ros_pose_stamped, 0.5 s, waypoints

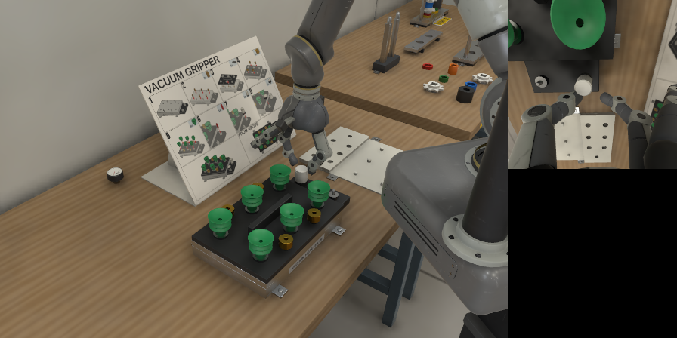R 497 165 868, 0 0 -100, 86 52 0, 31, tips 0 -30 176, 30 125 157, 0 24 178, -30 125 157. Base. Camera -410 556 1510, 79 -24 -56, -28 -96 0
pose: {position: {x: 0.4972, y: 0.1647, z: 0.8681}, orientation: {x: -0.491, y: -0.871, z: 0.002, w: 0.001}}
gripper: {position: 0.0310}
thumb: {thumb_x: 0.0000, thumb_y: -0.0301, thumb_z: 0.1761}
index: {index_x: 0.0303, index_y: 0.1247, index_z: 0.1570}
middle: {middle_x: 0.0000, middle_y: 0.0241, middle_z: 0.1780}
ring: {ring_x: -0.0303, ring_y: 0.1246, ring_z: 0.1567}
base: {forward: 0.0000, left: 0.0000, turn_left: 0.000}

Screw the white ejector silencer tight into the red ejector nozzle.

pose: {position: {x: 0.4752, y: 0.1835, z: 0.8677}, orientation: {x: -0.492, y: -0.870, z: 0.001, w: 0.001}}
gripper: {position: 0.0289}
thumb: {thumb_x: 0.0000, thumb_y: -0.0253, thumb_z: 0.1755}
index: {index_x: 0.0303, index_y: 0.1230, index_z: 0.1584}
middle: {middle_x: 0.0000, middle_y: 0.0250, middle_z: 0.1779}
ring: {ring_x: -0.0303, ring_y: 0.1231, ring_z: 0.1582}
base: {forward: -0.0001, left: 0.0000, turn_left: 0.001}
